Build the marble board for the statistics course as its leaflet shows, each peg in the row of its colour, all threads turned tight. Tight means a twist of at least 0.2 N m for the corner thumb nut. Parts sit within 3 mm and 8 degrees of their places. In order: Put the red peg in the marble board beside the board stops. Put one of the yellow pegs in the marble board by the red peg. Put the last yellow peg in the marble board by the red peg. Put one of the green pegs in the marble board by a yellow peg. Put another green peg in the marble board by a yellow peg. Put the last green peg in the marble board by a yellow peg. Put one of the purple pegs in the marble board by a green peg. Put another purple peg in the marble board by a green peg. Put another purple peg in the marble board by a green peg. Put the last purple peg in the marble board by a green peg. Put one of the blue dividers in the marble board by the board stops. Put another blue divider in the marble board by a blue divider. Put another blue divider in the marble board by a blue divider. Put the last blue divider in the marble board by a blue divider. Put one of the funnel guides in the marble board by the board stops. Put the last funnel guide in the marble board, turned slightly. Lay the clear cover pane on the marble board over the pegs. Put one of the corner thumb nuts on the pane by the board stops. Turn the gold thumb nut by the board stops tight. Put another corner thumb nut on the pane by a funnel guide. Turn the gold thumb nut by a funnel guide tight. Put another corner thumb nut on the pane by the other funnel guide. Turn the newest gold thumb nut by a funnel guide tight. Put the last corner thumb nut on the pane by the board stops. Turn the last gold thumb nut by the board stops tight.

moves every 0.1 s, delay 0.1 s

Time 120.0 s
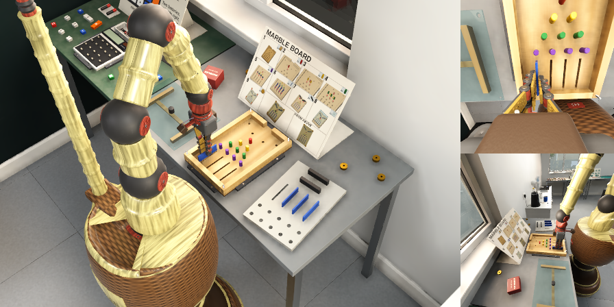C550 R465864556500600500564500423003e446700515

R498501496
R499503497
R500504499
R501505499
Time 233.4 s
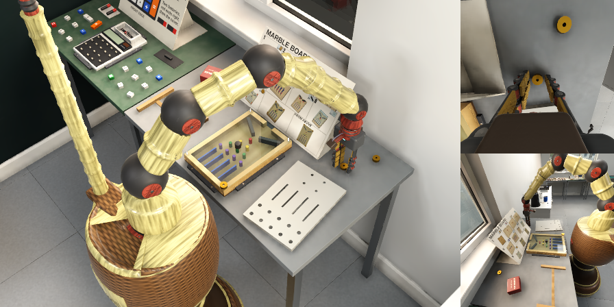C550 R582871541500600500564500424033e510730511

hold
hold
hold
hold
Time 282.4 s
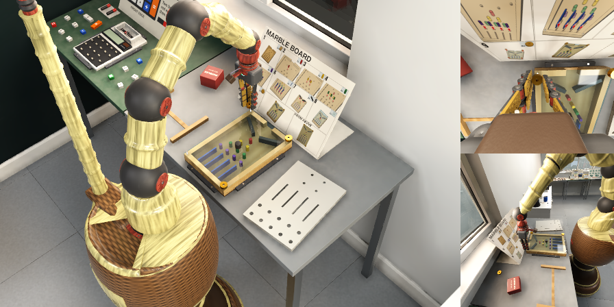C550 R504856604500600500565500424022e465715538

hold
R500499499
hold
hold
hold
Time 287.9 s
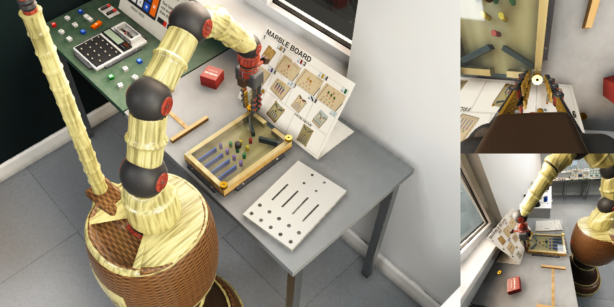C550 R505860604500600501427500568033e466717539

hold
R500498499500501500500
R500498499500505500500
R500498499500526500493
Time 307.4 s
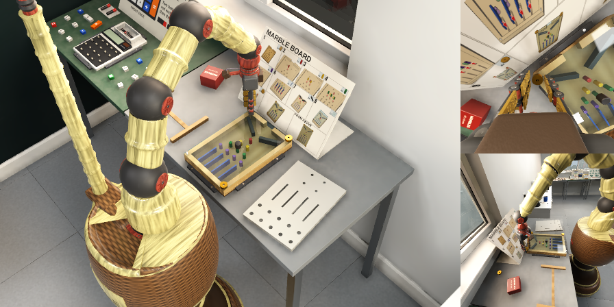C550 R505861604500600500529500404033e467717539

R500498499500441499500
R500498499500441500500
R500498499500441500500
R500499499500441499500
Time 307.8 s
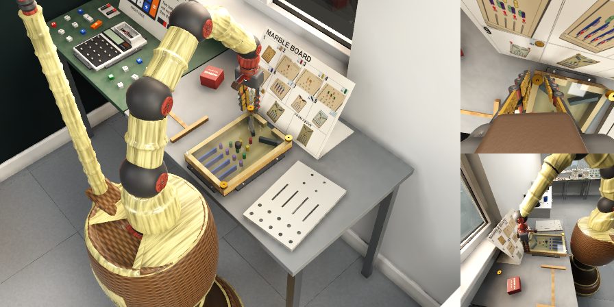C550 R505861604500600500588500453033e466717539

R500498499500441499500
R500498499500441500500
R500498499500441500500
R500499498500441499500
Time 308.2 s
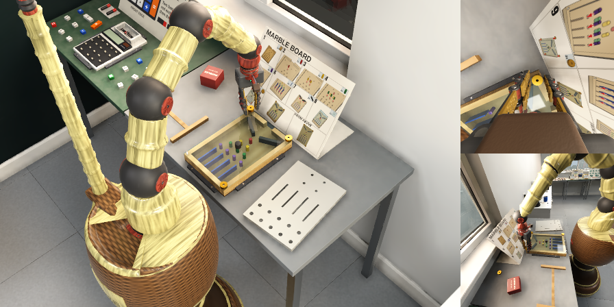C550 R505861604500600500592500540033e467717539

R500498498500441499500
R500498499500441499500
R500498499500441500500
R500498499500441500500
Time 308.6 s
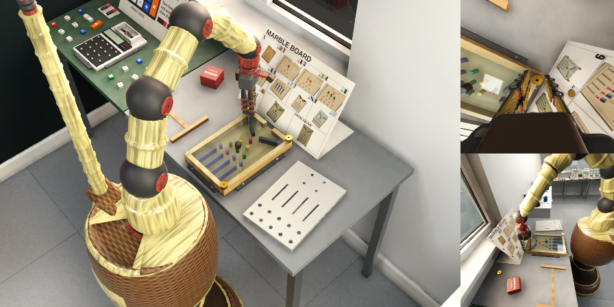C550 R505861604500600500515500599033e467717539

R500498499500442499500
R500498498500442499500
R499498498500445500500
R500498499500465500500
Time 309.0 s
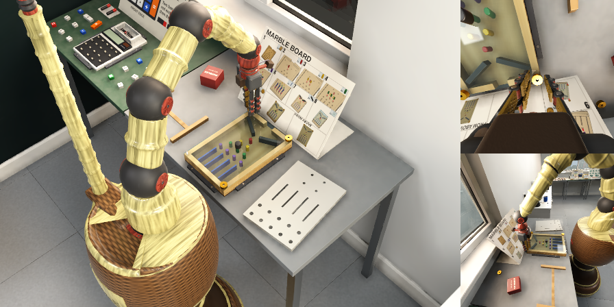C550 R505861604500600500442500581033e466717539

hold
hold
hold
R499498499500500500486
hold
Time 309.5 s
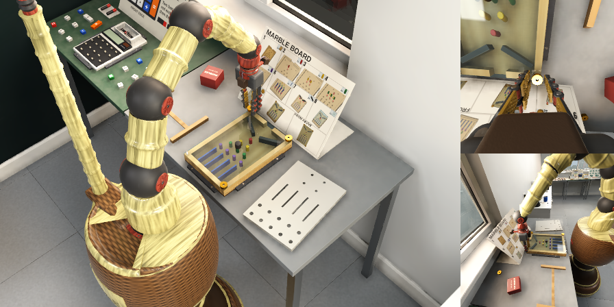C550 R505861604500600500427500568033e466717539

R500499499
R500499498501501500500
R500498498501502500500
R500498498500506500492
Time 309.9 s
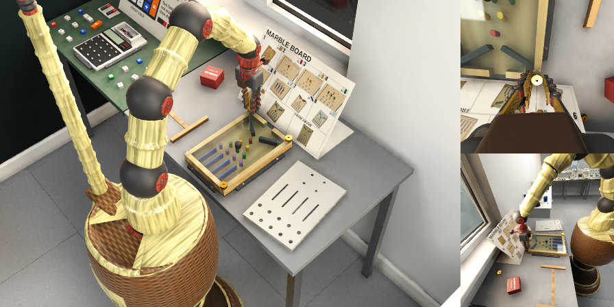C550 R505861604500600500427500568024e466717539

R500498498500526501500
R500498498500547501500
R500498498500557500504
R500498498500559500500
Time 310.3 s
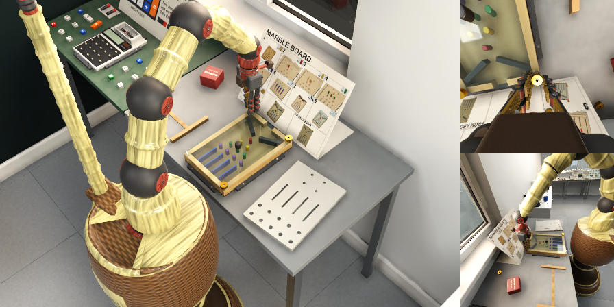C550 R505861604500600500458500591023e466717539

R500498498500559501500
R500498498500559501500
R499498498501559501500
R499498498501559501500
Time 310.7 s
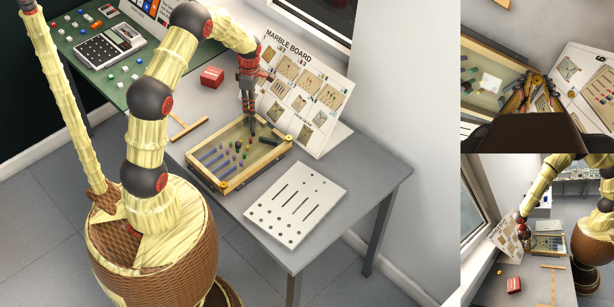C550 R505861604500600500554500584023e466717539

R499498499500559501500
R499498499500559501500
R499498499500559501500
R499498499500559501500
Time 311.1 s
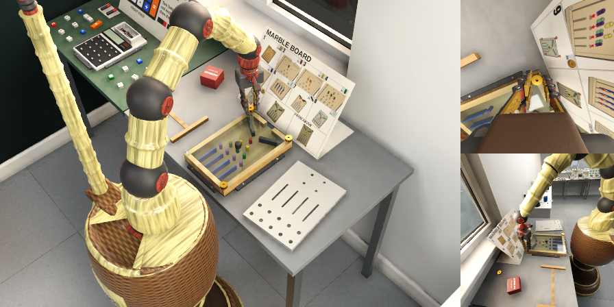C550 R505861604501600500598499521023e466717539

R499498499501559501500
R500498499501559501500
R500498499501559501500
R500498499501559501500
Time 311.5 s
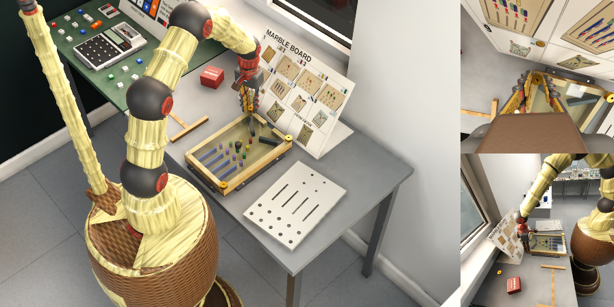C550 R505861604501600500570499429023e466717539

R500498499501559501500
R500498500501559501500
R500498500501559501500
R500498499501559501500
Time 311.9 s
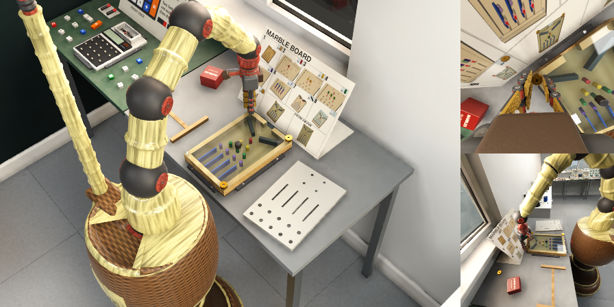C550 R505861604500600500499500400023e466718540

R500498499501559500500
R500498499501559500500
R500498499501559500500
R500498499501559500500
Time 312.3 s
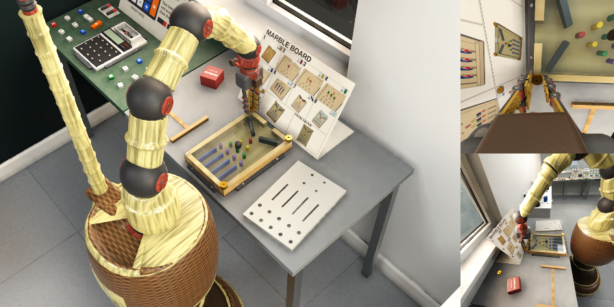C550 R505861604500600500415500447023e467718540

R500498499500559500500
R500498499500555500500
R500498499501534500500
R500498498501512500500
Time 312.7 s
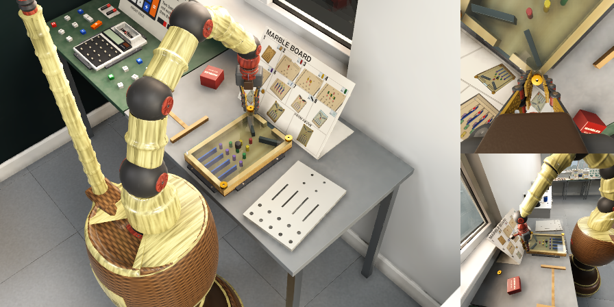C550 R505861604500600500404500526023e466717540

R500498498500502500500
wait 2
R500498498500500500510
hold
R500498498500499500500
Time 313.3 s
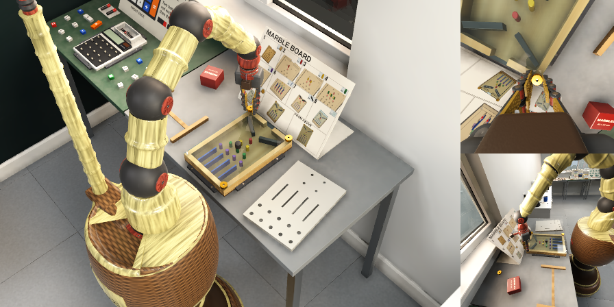C550 R505861604500600501405500531023e466717539

hold
R500498499500499500500
R500498499500495500500
R500499499500476500500
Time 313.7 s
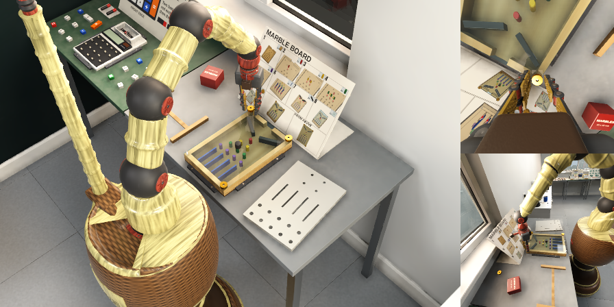C550 R505861604500600500404500529033e467717539

R500499499500456500500
R500498499500447500500
R500498499500445499500
R500498499500445499500
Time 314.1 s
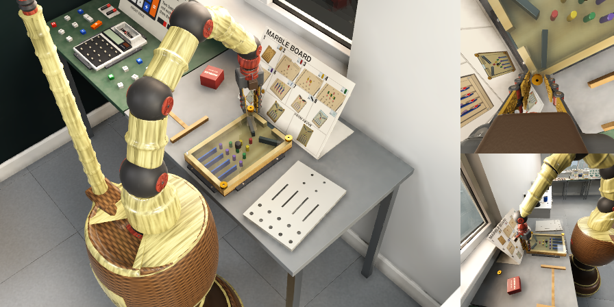C550 R505861604500600500411500455033e467718540

R500498499500445500500
R500498499500445500500
R500498498500445500500
R500498498500445500500
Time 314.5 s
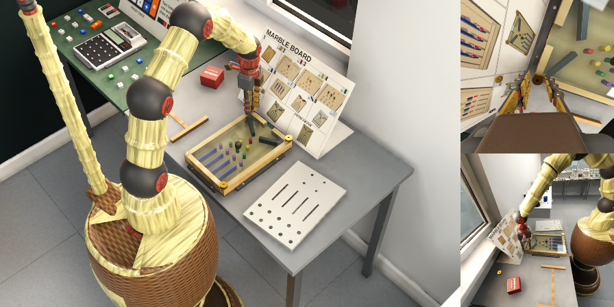C550 R505861604500600500473500404033e467718539

R500498499500445499500
R500498499500445499500
R500498499500445500500
R500498499500445500500
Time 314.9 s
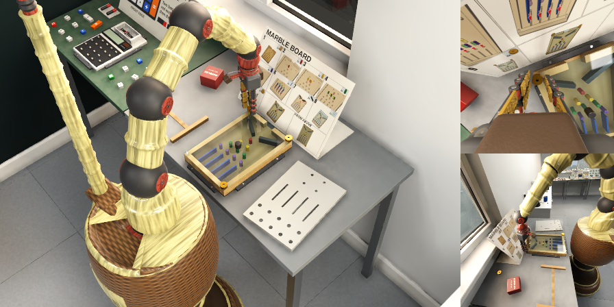C550 R505861604500600500554500416033e467717539

R500499499500445499500
R500499498500446499500
R500498498500446500500
R500498499500445500500
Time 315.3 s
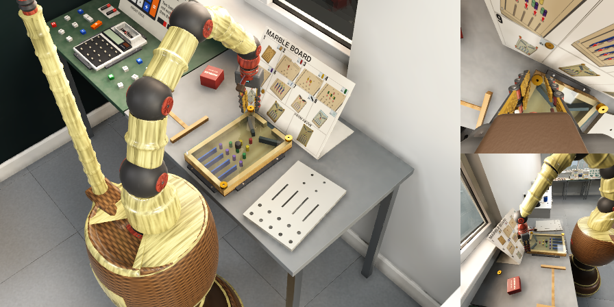C550 R505861604500600500596500473033e467718539

R500498499500449499500
R500498499500468499500
R500498499500489500500
hold
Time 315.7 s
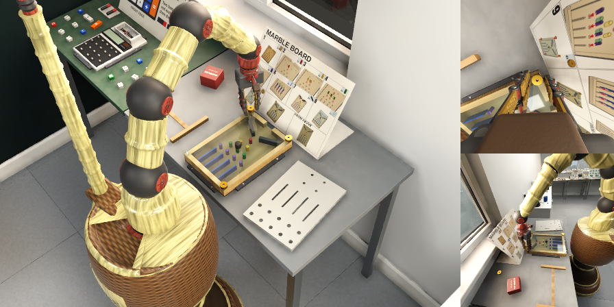C550 R505861604500600500595500532033e467717539

hold
R499498499500500500486
hold
R500498498500501500500
hold
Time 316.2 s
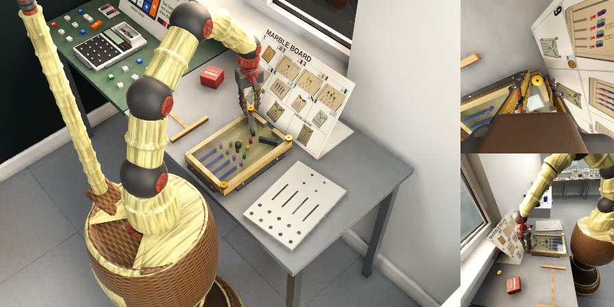C550 R505861604500600500595500532033e467718540

R500498499500501500500
R500498499500505500492
R500498499501521500500
R500498499501538500500
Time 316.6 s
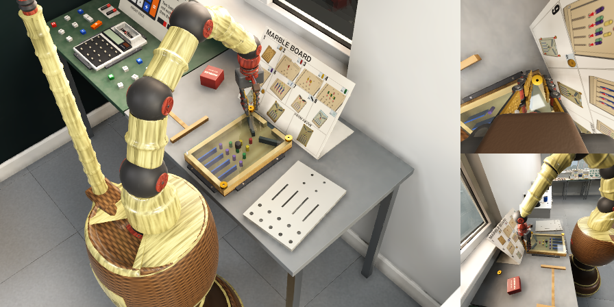C550 R505861604500600500597500524023e467718539

R500498499500546500504
R500498499500548500500
R500498499501548500500
R500498499501548501500
